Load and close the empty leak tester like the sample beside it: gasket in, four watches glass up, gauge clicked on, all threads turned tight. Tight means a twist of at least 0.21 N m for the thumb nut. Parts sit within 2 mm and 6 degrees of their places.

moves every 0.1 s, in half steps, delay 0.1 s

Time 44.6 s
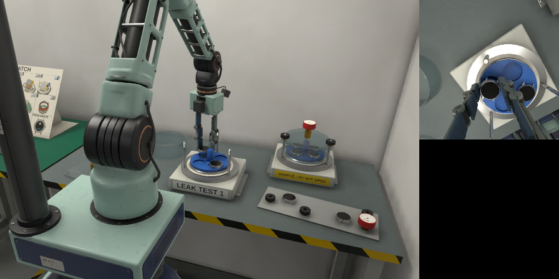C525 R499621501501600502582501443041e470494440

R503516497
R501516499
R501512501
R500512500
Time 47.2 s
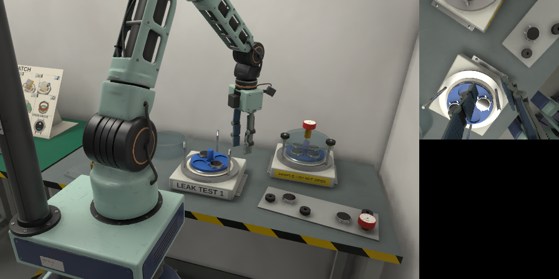C525 R532611479501600502547501412051e478491431

R586514443500528500500
R586518443499530499500
R586524443499530499500
R583526446500528497500
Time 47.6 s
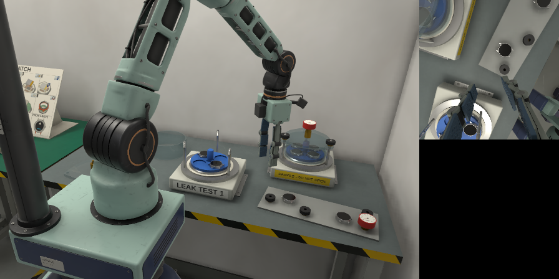C525 R553616465501600501523501403054e488495432

R586528443500528497500
R583528446500528500500
R583530446500528500503
R585530444500528497500e555538509
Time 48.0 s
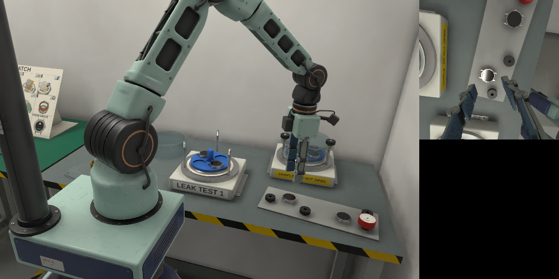C525 R569621454500600501505501400054e500502434

R585530444500528497500
R583530446500528500500
R579530447500528500500
R574528451500524497500
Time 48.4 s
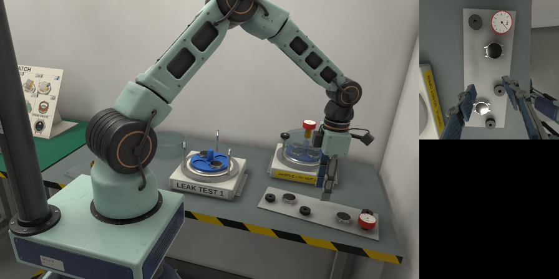C525 R587628442500600501484500401057e514512434

R560522462500520497500
R545516469500514497500
R523508484500508497500
hold
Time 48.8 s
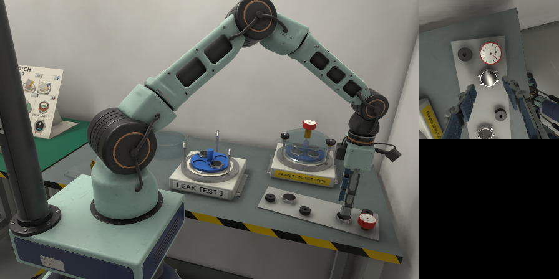C525 R597631435501600501472501404057e521518432

hold
hold
R501518501
R501536501
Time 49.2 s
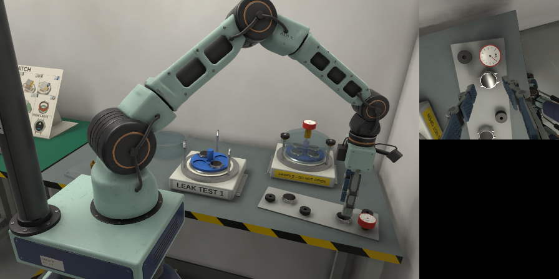C525 R597632435502600501473501404057e521519432

R501542501
R501534501
R500520500
R500510500
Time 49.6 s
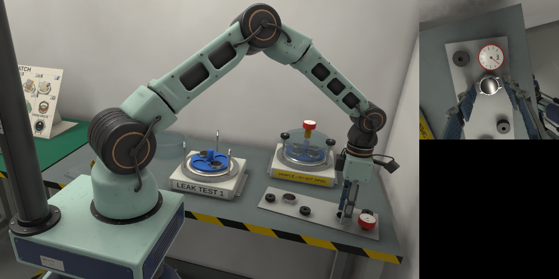C525 R598640435502600500473501404057e523522433

hold
hold
R499500501500500500483
hold
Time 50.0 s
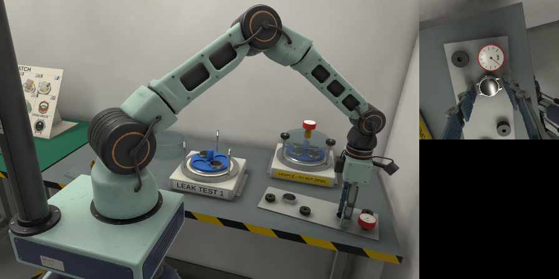C525 R597640435502600500473501404049e523523433

hold
hold
hold
hold
R496484504500498500500
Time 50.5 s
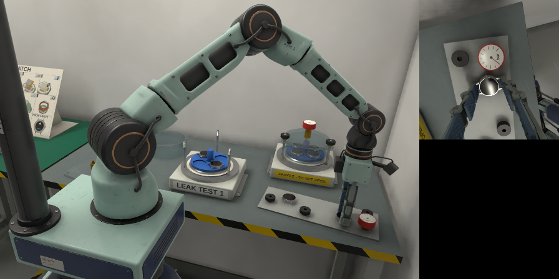C525 R597640435502600500473501404048e523523433

R484468512500496500500
R459464529500490500500
R436468543499484501500
R421470553499480501500
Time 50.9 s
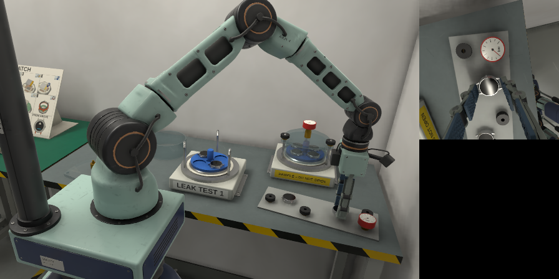C525 R591634440502600501478501402048e516515435

R415468559501478501500
R415468559501478501500
R417468557499480501500
R415468559499478501500
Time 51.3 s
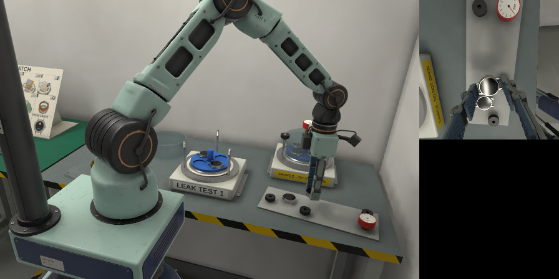C525 R573628452502600501494502400048e502504437

R415470556500478503500
R414472557500478503500
R414474560499480501500
R414478560500480500500
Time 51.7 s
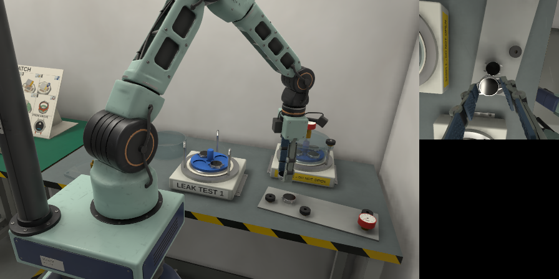C525 R555621465502600501510501401048e489497436

R414482560501478501500
R414488560500478503500
R412492561499478501500
R411496563500478500500
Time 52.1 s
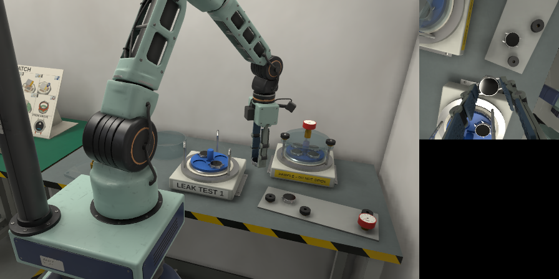C525 R536618478501600501526501404048e479494437

R413498558500478500500
R417500554501480501500
R427504551501482501500
R450512535501486501500
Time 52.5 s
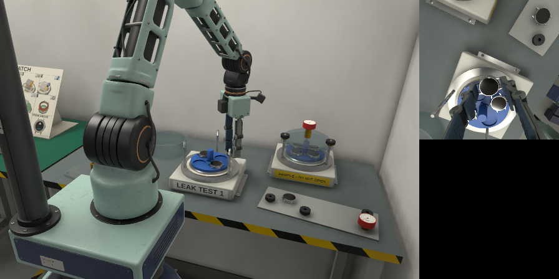C525 R517618491501600501541501409048e472493438

R474520519500490500500
R493514507
R499504501501498501500
R500500500
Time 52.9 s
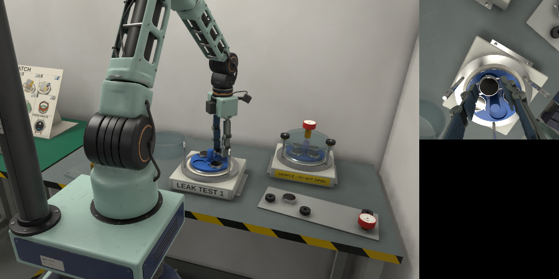C525 R512620495501600501547501412048e472494440

hold
R500502500
R501508499
R500514497
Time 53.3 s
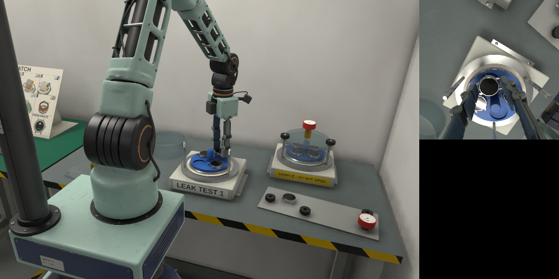C525 R512621495501600502547501412048e472494441

R500516497
R501512499
R500510500
R500510500
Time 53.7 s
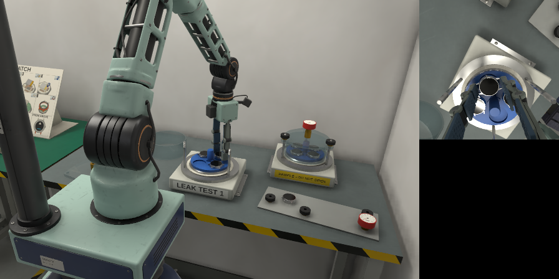C525 R512624494501600502547501412048e473495442

hold
R500502500
hold
hold
R500500500500500500510
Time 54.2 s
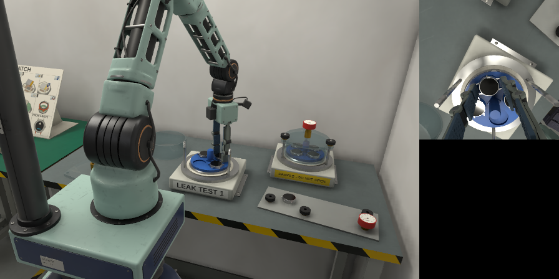C525 R512625494501600502547501412048e473496443

R500500500500500500506
hold
hold
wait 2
R500482500500502500500
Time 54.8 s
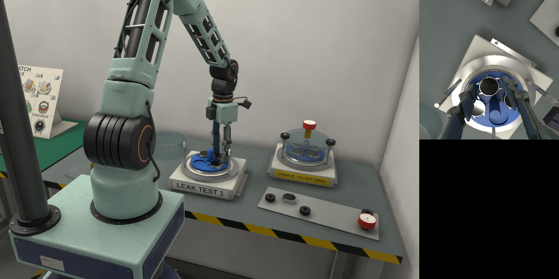C525 R512625494501600502547501412054e473496443

R501462499500506500500
R506440497500514500500
R513432491500522500500
R541450473500528500500
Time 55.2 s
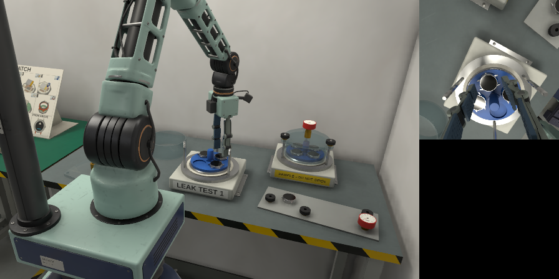C525 R513615494501600502540502408054e470492437

R569474453499532501500
R585492441499532501500
R588500439500530500503
R586508440500530500500
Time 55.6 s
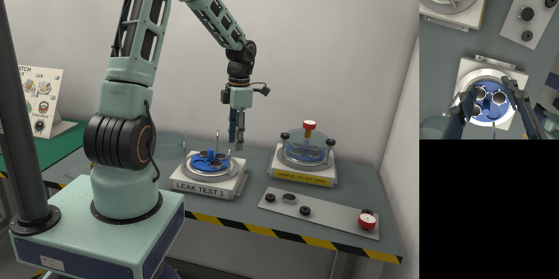C525 R530610482501600502515502401054e475491433

R586516443500532500500
R583528443499532499500
R580538443499534499500
R573552449500532500500
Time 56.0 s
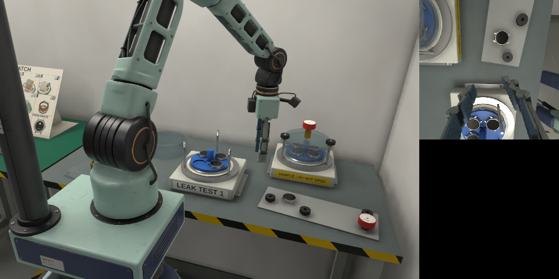C525 R548616469501600501490501400057e485495436

R569562453500532500500
R558566460499530499500
R548562467499526499500e543540526
R532548476500518497500
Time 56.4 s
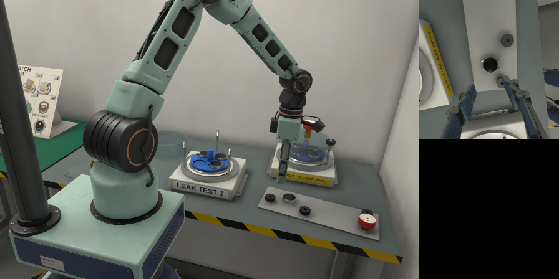C525 R561629460500600501469501405057e496504441

R522534485500512497500
R509516492
hold
R500500500
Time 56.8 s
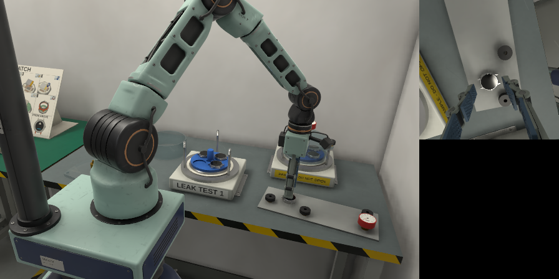C525 R564634458501600501463501407057e499507443

hold
R500502500
R499512501
R500524500
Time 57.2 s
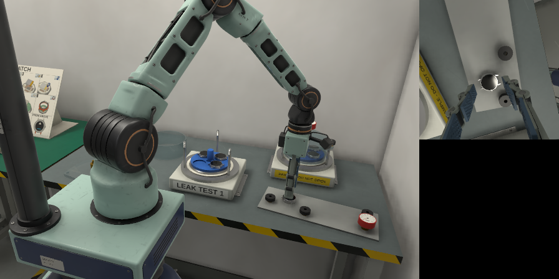C525 R564635458501600501464501407057e500507443

R500530500
R500524500
R500516500
hold
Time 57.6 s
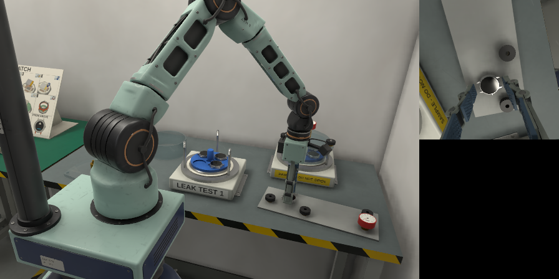C525 R564640458501600501464501407057e502510444

hold
R500500500500500500483
hold
hold
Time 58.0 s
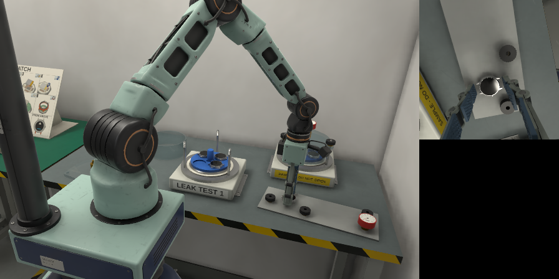C525 R564640458501600501464501407048e502510444

hold
hold
hold
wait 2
R496482501
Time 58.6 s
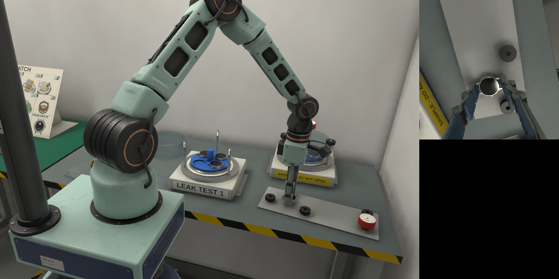C525 R564640458501600501464501407048e502510444

R486460505500496500500
R464442514500490500500
R444434522500482500500
R431426525499478501500
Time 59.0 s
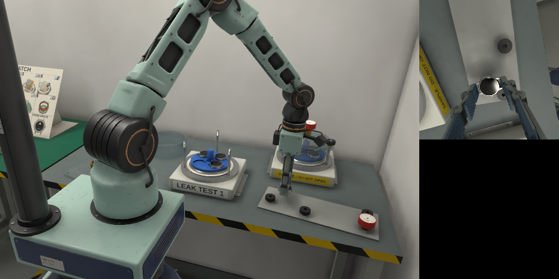C525 R557629461502600501471502404048e493502441

R425422528499478501500
R424422529499478501500
R425424528500476503500
R427422529500476503500
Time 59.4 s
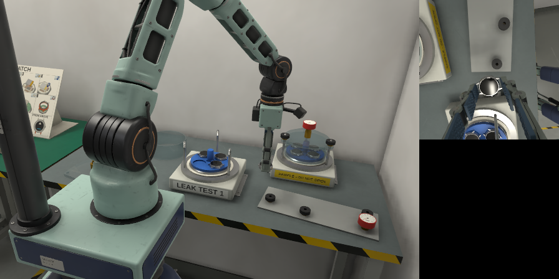C525 R539611468501600502490502401048e478491432

R427424529499478501500
R421430532499476501500
R414440533499476501500
R405454535499476501500
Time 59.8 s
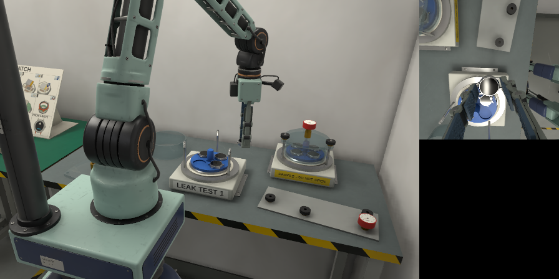C525 R521596475502600501507501400048e468485420

R401470540499474501500
R401492540500474503500
R404514537500474503500
R421550529501472501500
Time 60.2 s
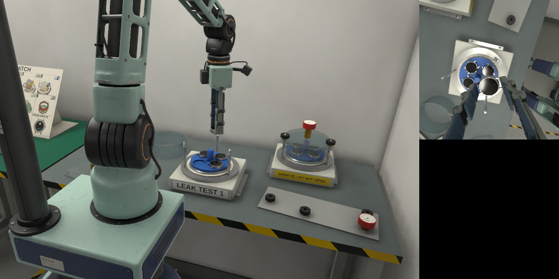C525 R502595482501600501524500403048e463483416

R442578523501472501500
R471594513500474500500
R491594505500478500500
R500576500501484501500
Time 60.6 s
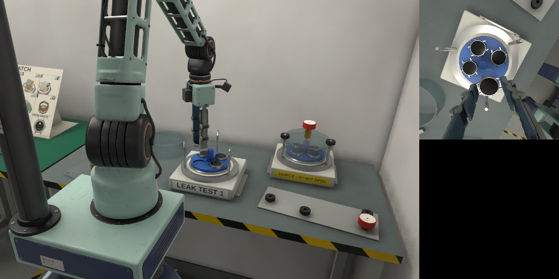C525 R494616486501600500544500410048e463487428

R501550499503490500500
R501524499
hold
hold
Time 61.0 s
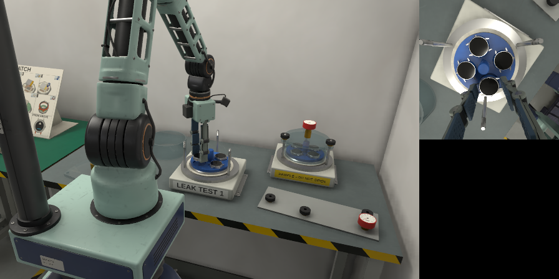C525 R494621485501600502547501412048e464488432

hold
R500508500
R499516499
R499516499
R500512500
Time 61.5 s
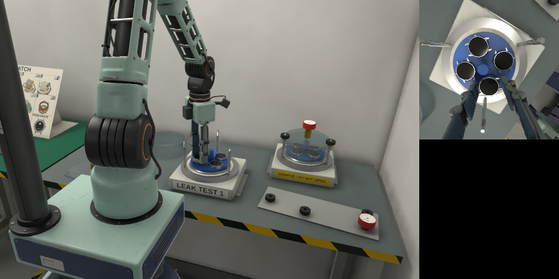C525 R494623485501600501547501412048e464489433

R500510500
R500510500
R500506500
hold
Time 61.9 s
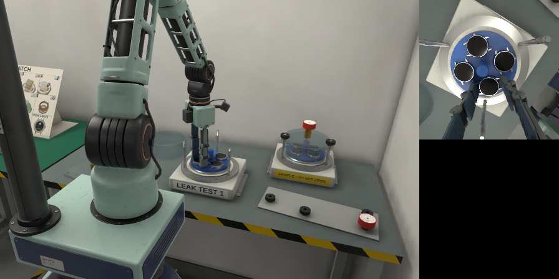C525 R494625485501600501547501412048e465490435

hold
R500500500500500500510
R500500500500500500506
hold
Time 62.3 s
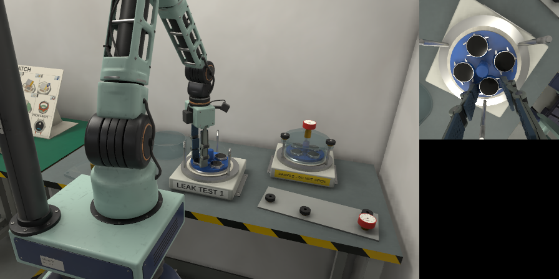C525 R494625485501600501547501412054e465490434

hold
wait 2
R500484500500498500500
R497466503503494500497
R482462519506486497500
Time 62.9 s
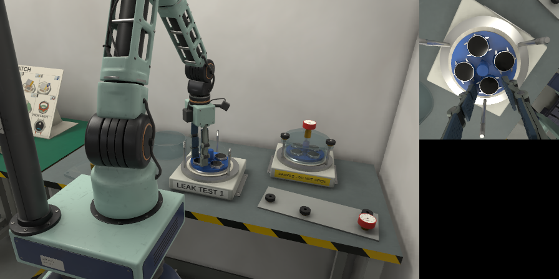C525 R494622486501600502549502413053e464488432

R466470540510478496494
R449484563512474495500
R439494575513472493497
R433502581513472493500
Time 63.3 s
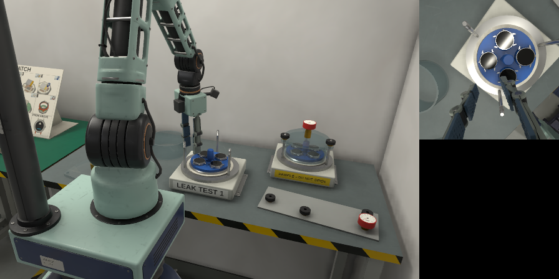C525 R484617498504599511564506423044e460488431

R433502581513472493496
R433504581513470493500
R431504582513470491497
R430506583513472491500
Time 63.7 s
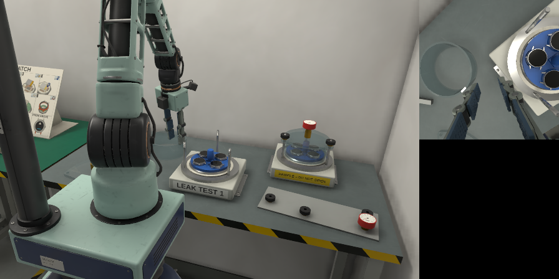C525 R469618516506598521580508440037e455491437

R433508581513472491497
R433508581515472489500
R433508581513472488497
R434508576512474489500
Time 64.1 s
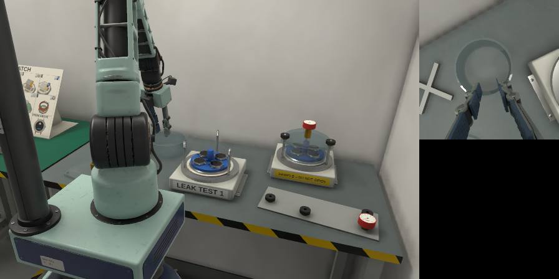C525 R454619533509595531591505458031e447497445

R445508567512478489500
R457506553510482491500
R467504538507486493500
R485502519
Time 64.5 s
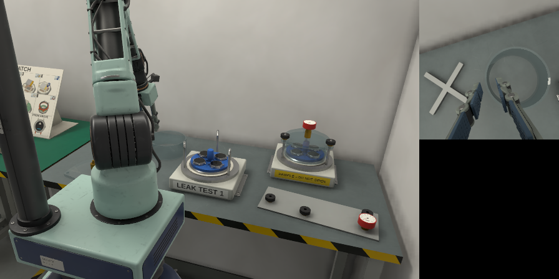C525 R444621546511592538596500472031e440502451

R497500506
hold
hold
R500518500
R500536500
